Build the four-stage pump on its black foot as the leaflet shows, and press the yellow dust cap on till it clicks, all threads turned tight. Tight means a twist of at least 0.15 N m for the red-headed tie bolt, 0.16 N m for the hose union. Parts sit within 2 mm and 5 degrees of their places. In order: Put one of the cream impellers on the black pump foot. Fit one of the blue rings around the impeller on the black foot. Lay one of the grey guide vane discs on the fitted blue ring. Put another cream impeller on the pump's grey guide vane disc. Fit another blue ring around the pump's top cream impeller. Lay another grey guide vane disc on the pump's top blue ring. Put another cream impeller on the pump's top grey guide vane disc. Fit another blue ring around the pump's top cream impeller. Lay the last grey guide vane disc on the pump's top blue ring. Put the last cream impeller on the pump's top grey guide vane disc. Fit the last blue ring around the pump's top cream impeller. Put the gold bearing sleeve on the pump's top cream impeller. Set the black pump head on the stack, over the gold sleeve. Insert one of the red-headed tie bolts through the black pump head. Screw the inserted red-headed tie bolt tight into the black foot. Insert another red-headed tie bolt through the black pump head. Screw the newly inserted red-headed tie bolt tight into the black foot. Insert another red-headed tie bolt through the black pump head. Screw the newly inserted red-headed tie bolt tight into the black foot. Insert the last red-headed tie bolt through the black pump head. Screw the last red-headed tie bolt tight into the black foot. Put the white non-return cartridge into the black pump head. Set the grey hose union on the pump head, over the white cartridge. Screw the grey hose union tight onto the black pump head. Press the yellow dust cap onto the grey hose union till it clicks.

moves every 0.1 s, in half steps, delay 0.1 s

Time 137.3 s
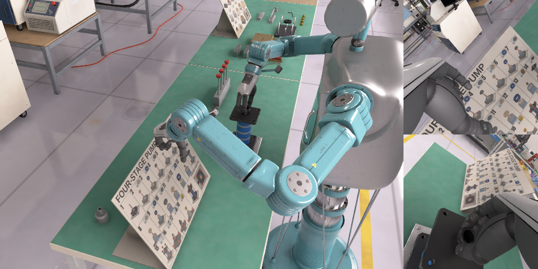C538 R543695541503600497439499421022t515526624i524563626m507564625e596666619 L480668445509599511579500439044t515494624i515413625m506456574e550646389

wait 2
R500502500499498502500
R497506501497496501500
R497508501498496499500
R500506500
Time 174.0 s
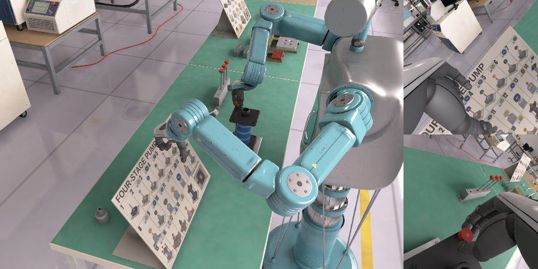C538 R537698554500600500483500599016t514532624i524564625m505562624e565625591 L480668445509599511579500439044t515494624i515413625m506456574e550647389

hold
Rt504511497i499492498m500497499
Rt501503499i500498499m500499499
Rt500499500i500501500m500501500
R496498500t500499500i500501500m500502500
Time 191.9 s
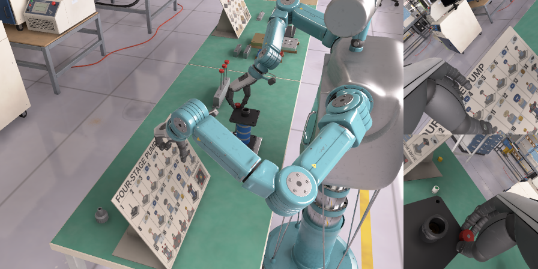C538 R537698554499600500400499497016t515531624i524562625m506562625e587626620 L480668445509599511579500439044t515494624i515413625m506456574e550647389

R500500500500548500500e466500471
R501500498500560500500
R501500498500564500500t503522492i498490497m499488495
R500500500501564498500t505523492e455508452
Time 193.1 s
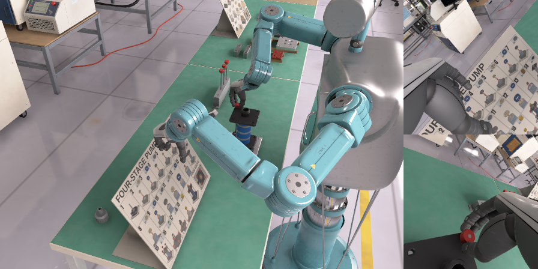C538 R537699554500600500458499591014t508533623i525561625m507563626e567627596 L479668445509599511579500439044t515494624i515413625m506456574e549647389

R503498499
Rt512521493i497488496m499488495
Rt503507498i499495499m500496499
Rt499500500i500499500m500501501
Rt499499500i500501500m500502500
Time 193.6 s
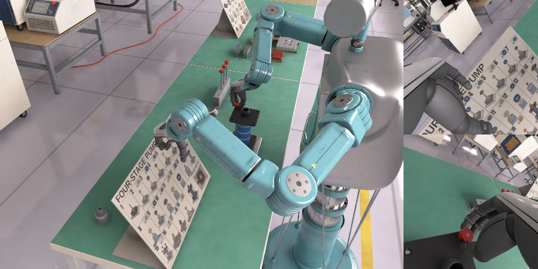C538 R537698554500600501459499591016t509532623i526563626m507563626e567627596 L480668445509599511579500439044t515494624i515413625m506456574e549647389

Rt500498500i500501500m500502500
Rt500498499i499502499m500502499
Rt501494500i499505499m500505499
R500498500t504493500i499507499m500507499
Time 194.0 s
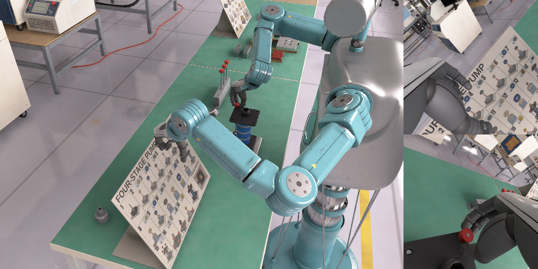C538 R537698554500600500459500591022t509529623i525566625m507566625e567627596 L480668445509599511579500439044t515494624i515413625m506456574e550647389

R500492500t505494501i499506500
R500476500i499502500m500502500e504470497
R497458505t503499501e510444498
R488440528500490500500e528440524 Le500496500
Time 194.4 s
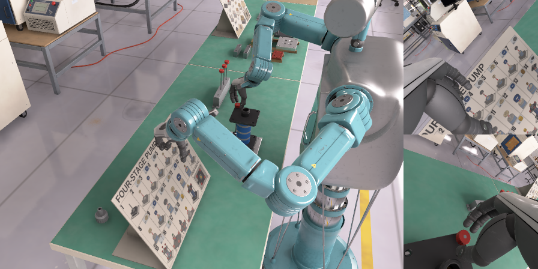C538 R537693554500600500459500591033t514523624i524571625m507571625e568621595 L479668445509599511579500439044t515494624i515413625m506456574e550647389

R478434556500480500500
R470452584500472500500
R465474601500468500500
R464490609500466500500
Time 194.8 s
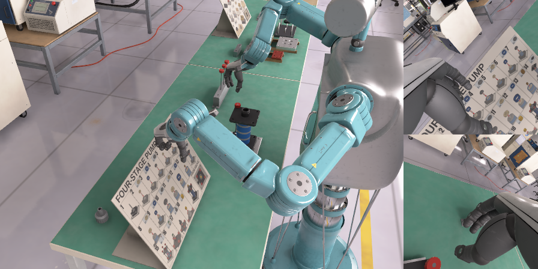C538 R531683570500600500442500582032t515524624i524571625m507571625e581615610 L480668445509599511579500439044t515494624i515413625m506456574e550647388

R464496609500466500500
R465498610500466500500
R471500613502466501500
R479500615502466501500
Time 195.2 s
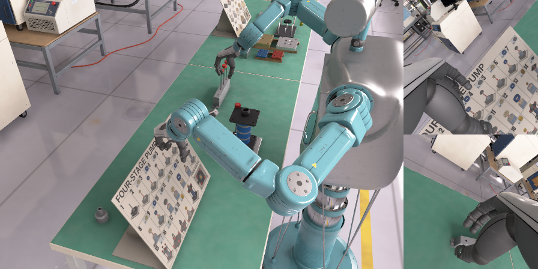C538 R523682594500600500424500564032t515524624i524571625m507571625e598619625 L480668445509599511579500439044t515494624i515413625m506456574e550647388

R487500617500464500500
R496500617500464500500e573520533
R503502616501466503500e568516526
R506510614501466503500
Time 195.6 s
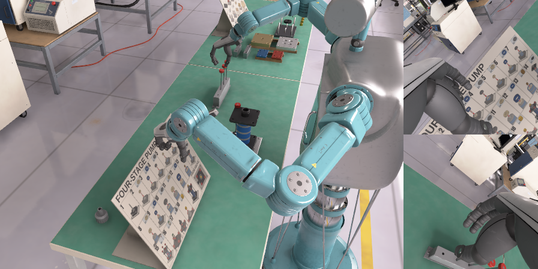C538 R522683620500600500410500543032t515524624i524571625m507571625e613623633 L480668445509599511579500439044t515494624i515413625m506456574e550646388

R509522608500466500500
R509532583500472500500
R506536553502480501500
R503524524
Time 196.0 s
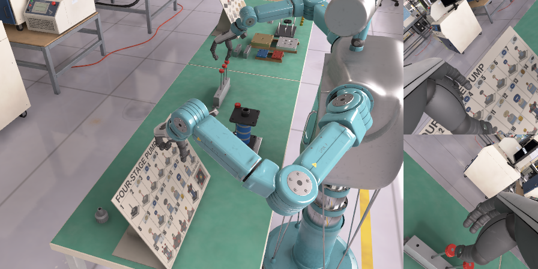C538 R524689638500600500403500523032t515524624i524571625m507571625e619628635 L480668445509599511579500439044t515494624i515413625m506456574e550646388

R501508507502496501500
hold
R500498500500500500500
hold
R500506500
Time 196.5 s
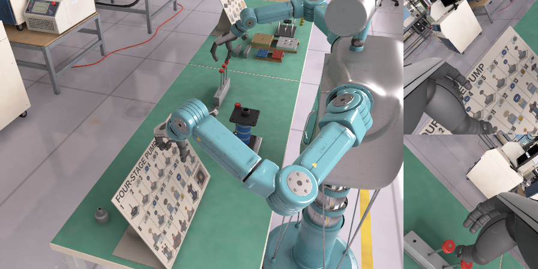C538 R524690639500600500402500522032t515524624i524571625m507571625e619629635 L480668445509599511579500439044t515494624i515413625m506456574e550646388

R500536500
R500566500
R500572500e488516498
R500558500e486510497
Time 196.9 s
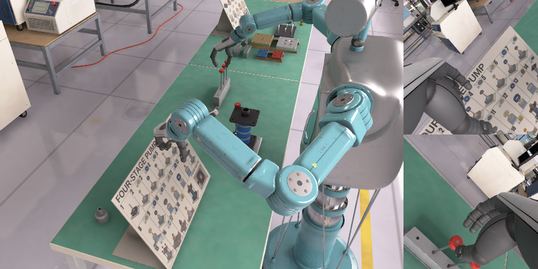C538 R524701639500600500402500522032t515524624i524571625m507571625e617632635 L480668445509599511579500439044t515494624i515413625m506456574e550646389

R501532498
hold
hold
hold
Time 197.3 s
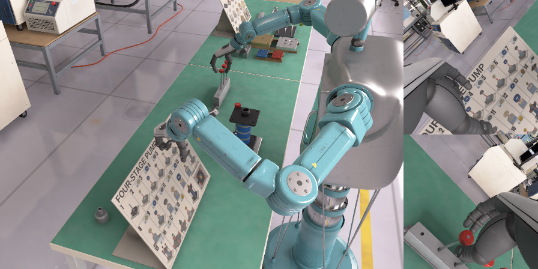C538 R524705639500600500402500522032t515524624i524571625m507571625e616633634 L480668445509599511579500439044t515494624i515413625m506456574e550646388

R499500502t500503500i500499500m500498500
Rt500505500i500497500m500496500
Rm500496500
Rt500504500i500497500m500496500
Rt500504500i500497500m500496500
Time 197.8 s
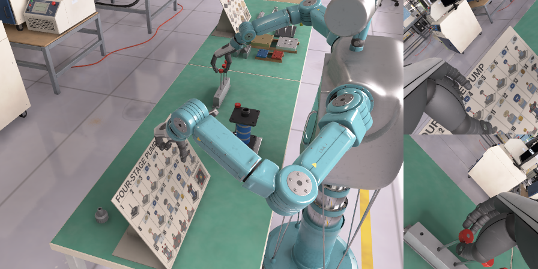C538 R524705639500600500402500522024t515528624i524568625m507567625e616633634 L480668445509599511579500439044t515494624i515413625m506456574e550646388

Rt500504500i500497500m500496500
Rt500504500i500497500m500496500
Rt500500499i500501500m499500500
Rt501506498i499499500m500498499
Rt501512496i499496499m500495498
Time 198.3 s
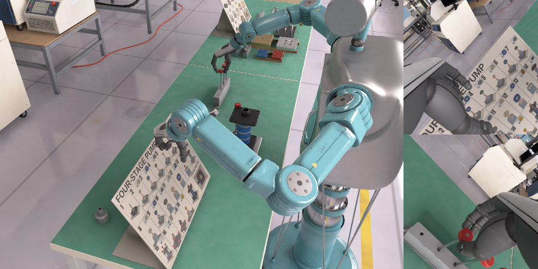C538 R524705639500600500402500522020t515530624i524566625m506564625e616633634 L480668445509599511579500439044t515494624i515413625m506456574e550646388

R500498500t501516495i499493498m500493497
R500492500t501514496
R500474500
R500456500
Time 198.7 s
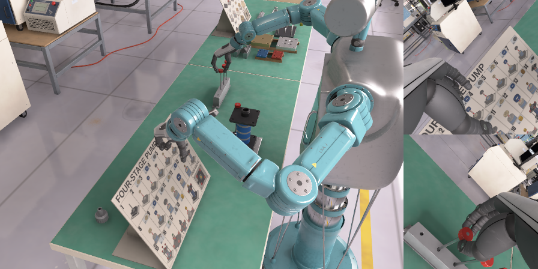C538 R524704639500600500402500522017t515533624i524566625m507563625e617632634 L480668445509599511579500439044t515494624i515413625m506456574e550646388

R500432500i499493498
R499416497
R500408496498496499500
R501408489498490499500
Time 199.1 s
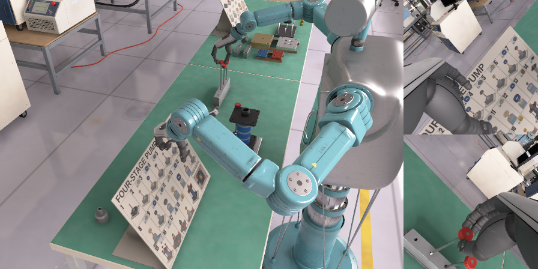C538 R524688638500600500402500521016t515533624i524566625m506563624e620628635 L480668445509599511579500439044t515494624i515413625m506456574e550646388

R502416465500466500500
R503428438500440500500e500478496
R505434426500428500500
R505436421500426500500
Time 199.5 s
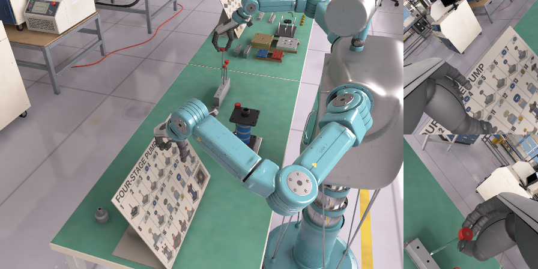C538 R525671629500600500400500490016t515533624i524566625m506563624e620624634 L480668445509599511579500439044t515494624i515413625m506456574e550646389

R505438421500426500500
R505442421500424500500
R504450419500424500500
R504462414500426500500e448484480
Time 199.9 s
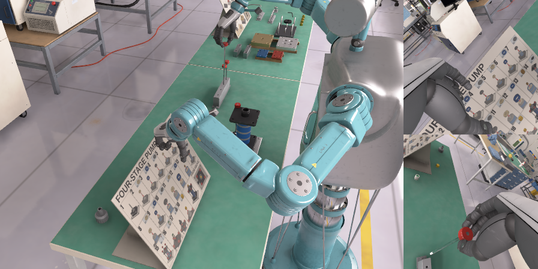C538 R526658613499600500421499439016t515533624i524566625m506563624e612621632 L480668445509599511579500439044t515494624i515413625m506456574e550646389

R506476411500426500500e445482476
R506488406500426500500
R506496402500426500500
R506502402498426499500
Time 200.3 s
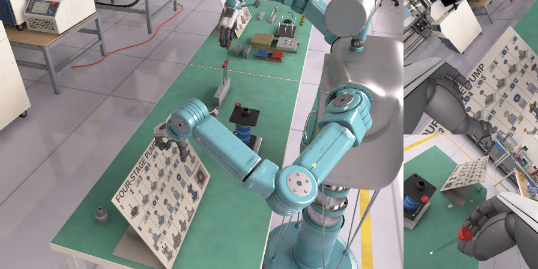C538 R527653593498600500465500406016t515533624i524566625m506563624e600619626 L480668445509599511579500439044t515494624i515413625m506456574e550647389

R506502402498428499500
R506502402500428500500e428494447
R508504403500426500500e428490438
R508508403500426500500
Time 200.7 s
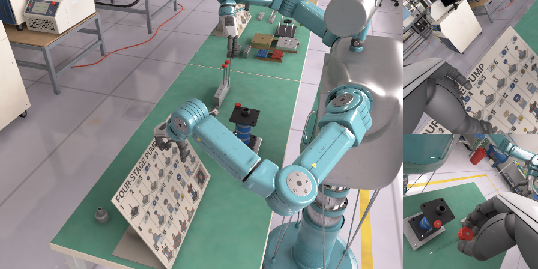C538 R528654572498600499519499402016t515533624i524566625m506563624e584618615 L480668445509599511579500439044t515494624i515413625m506456574e550646388

R508514403500428500500
R505518403500428500500
R505520403500428500500e438508407
R506518406498430499500e447506403
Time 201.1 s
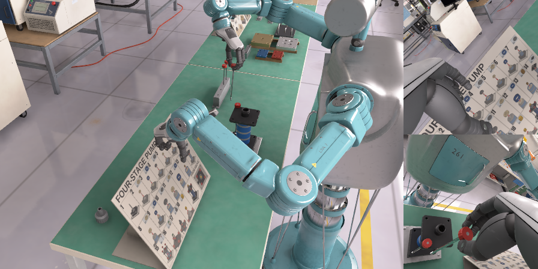C538 R530657551499600498568499427016t515533624i524566625m506563624e569620597 L479668445509599511579500439044t515494624i515413625m506456574e550647389

R506514424500442500500e461504414
R505510446499458502500e474502437
R503504472499478502500
R502502492
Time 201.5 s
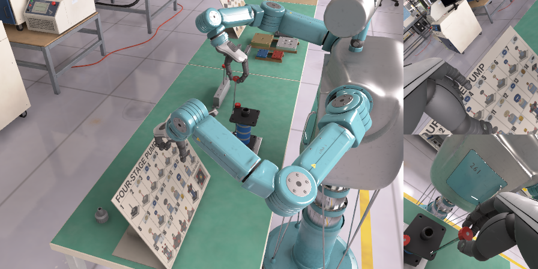C538 R531660536500600497591499458016t515533624i524566625m506563624e563621583 L480668445509599511579500439044t515494624i515413625m506456574e550647389

hold
hold
R500512500
R500524500
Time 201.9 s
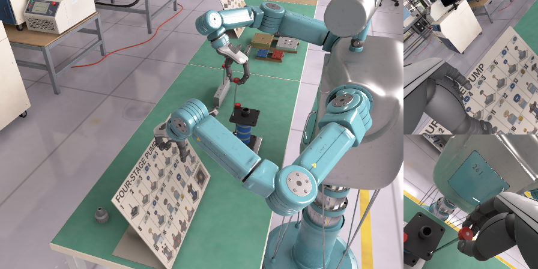C538 R531660535500600497591499458016t515533624i524566625m506563624e563621583 L480668445509599511579500439044t515494624i515413625m506456574e550647389

R500524500
R500516500
R500510500
R500508500
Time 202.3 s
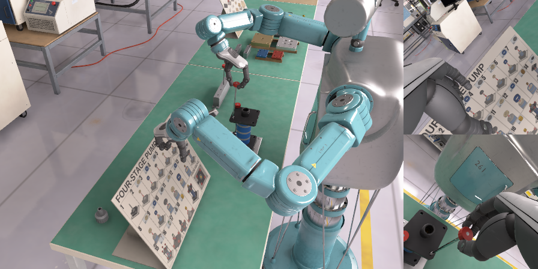C538 R531664535500600497591499458016t515533624i524566625m506563624e563623584 L480668445509599511579500439044t515494624i515413625m506456574e550647389

hold
hold
hold
R496528500502500496500
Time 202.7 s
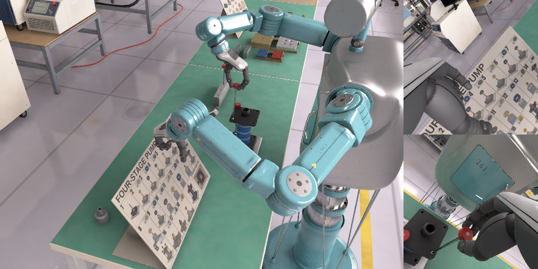C538 R531665535500600497591499458016t515533624i524566625m506563624e563624584 L480668445509599511579500439044t515494624i515413625m506456574e550647389

R492556498503500495500
R492570498503498495500t501512497i498492498e490532484
R494572499e494530490
R498572499501500498500e497536496
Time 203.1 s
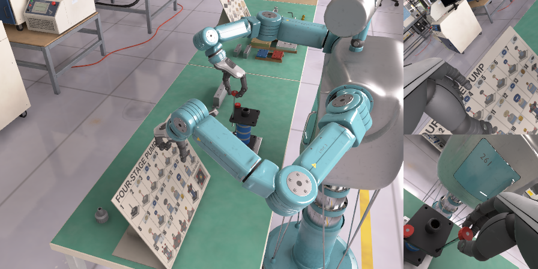C538 R529677535503600499591497459016t515533624i524566625m506563624e561631581 L479668445509599511579500439044t515494624i515413625m506456574e550647389

R500574500e497538496
R500570500
R500560500
R500540500
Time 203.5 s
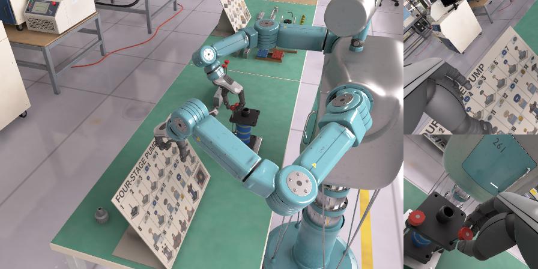C538 R529692535504600499591496459016t515533624i523566625m506563624e561639580 L480668445509599511579500439044t515494624i515413625m506456574e550646389

R500522500
R500514500
R500514500
R500514500m500496499
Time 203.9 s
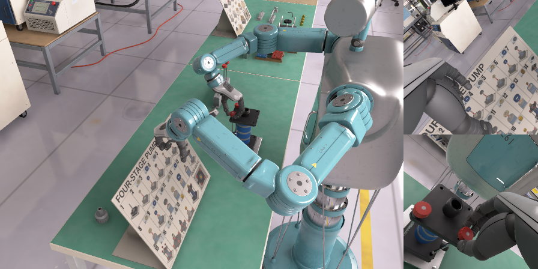C538 R530697535504600499591496459016t515533624i523566625m506562624e561641580 L480668445509599511579500439044t515494624i515413625m506456574e550646389

hold
Rt501509497m500497500
Rm500497499
Ri500497500
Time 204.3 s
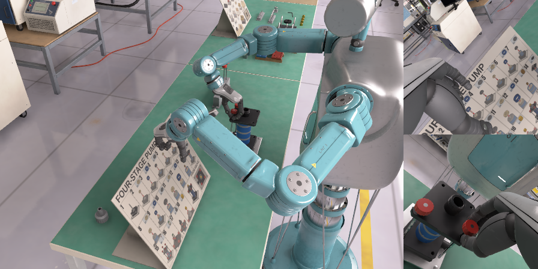C538 R530698535504600499591497459001t515543621i522560623m506557623e561641580 L480668445509599511579500439044t515494624i515413625m506456574e550646389

Ri500496500m500498500
R498500499503500499500
R498500499506500497500i500495499m500498500
R497500496510500494500t501505499i499494499
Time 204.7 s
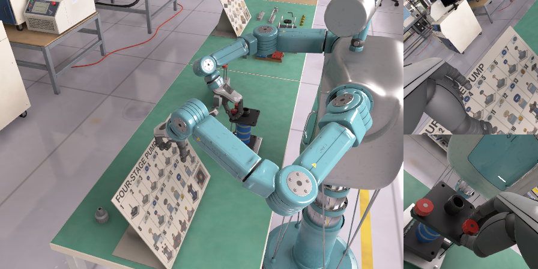C538 R529698535504600501591497459000t515543621i523560624m506555623e561641579 L480668445509599511579500439044t515494624i515413625m506456574e550646389

R498500495511500492500i499494498
R498500495511500492500t501506498
R497500496513500493500t501507498i499494498m500498500
R497500496510500494500
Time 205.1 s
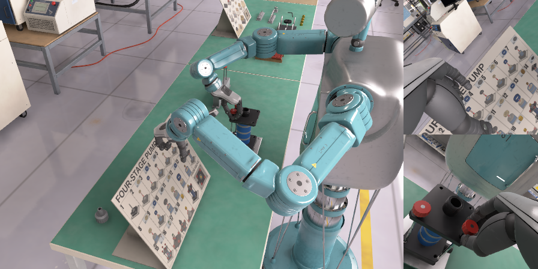C538 R529698535510599509591495458000t515543622i523559624m506554623e559642571 L480668445509599511579500439044t515494624i515413625m506456574e550646389

Rt502507498
hold
Ri499493498m499498499
hold
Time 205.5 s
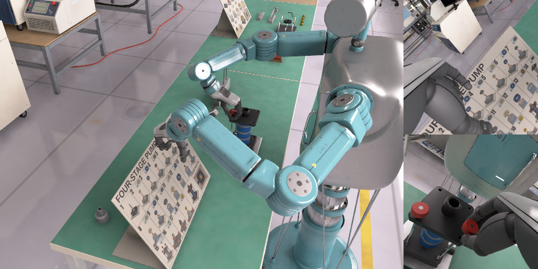C538 R529698534512599512591494458000t515543622i523559624m506553623e559642569 L480668445509599511579500439044t515494624i515413625m506456574e550646389

R500502500
R500504500499500497500t502508497
R500506500497500496500
R500506500497500496500
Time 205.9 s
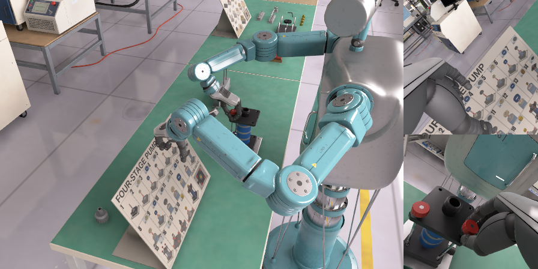C538 R529699534513599511590492458000t515543622i523559624m505553623e559643568 L480668445509599511579500439044t515494624i515413625m506456574e550646389

R499504502
hold
hold
Rt502505499i500495499
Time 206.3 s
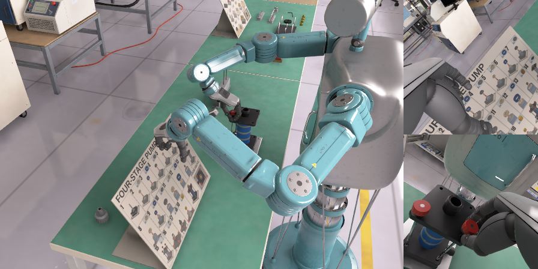C538 R529700534514598510590491458000t515543622i523559624m505553623e559643568 L480668445509599511579500439044t515494624i515413625m506456574e550646388

Rt501502500i500498500m500499500
Rt500499500i500501500m500501500
Rt500499500m500502500
Rt500498500i499501500m500503500
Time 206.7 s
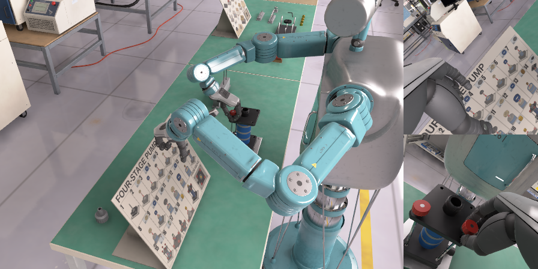C538 R529700534514598510590491458000t515542622i523561625m505554623e559643568 L480668445509599511579500439044t515494624i515413625m506456574e550646389

Rt500497500i500502500m500503500
R500500500t500491501i500506500m500507501
R500498500t500482501i500512500m500513502
Rt501479502m501512502
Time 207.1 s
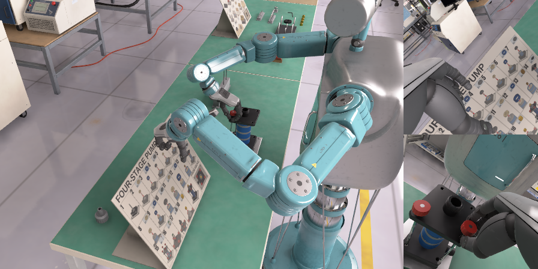C538 R529699534514598510590492458014t514534623i523567625m506561624e559643568 L480668445509599511579500439044t515494624i515413625m506456574e550646389

Rt501485501i500507500m501509501
Rt500495501i501501501m501505501
Rt500501501i501498501m500504501
Rt500503500i500497500m500502501
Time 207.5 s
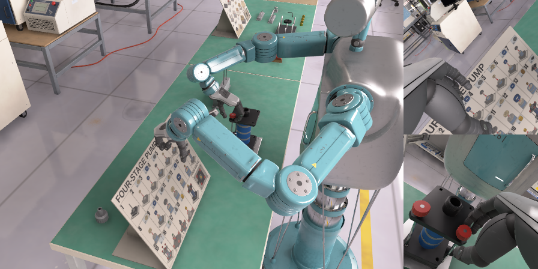C538 R529699535514598510590491458035t515521624i524573626m506570625e559643568 L480668445509599511579500439044t515494624i515413625m506456574e550646388

Rt500502500
hold
Rm500501500
R502500501498500499500
R503500504491504504500
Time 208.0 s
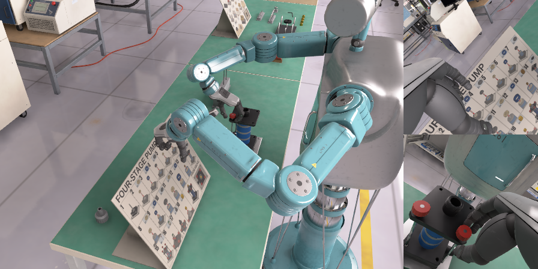C538 R529699534514598510590491458032t515523624i523571625m506571625e559643568 L480668445509599511579500439044t515494624i515413625m506456574e550646389

R505498507485508512500e510490568
R506496510481510515500e514488577
R506496510479512514500m500499500
R505498507479512514500
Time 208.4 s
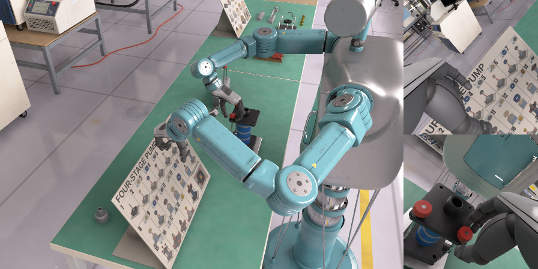C538 R530699535506600498588494454033t515523624i523571625m506571625e562642583 L480668446509599511579500439044t515494624i515413625m506456574e550646389

R506498505482510513500
R504496505489506508500
hold
R500500500
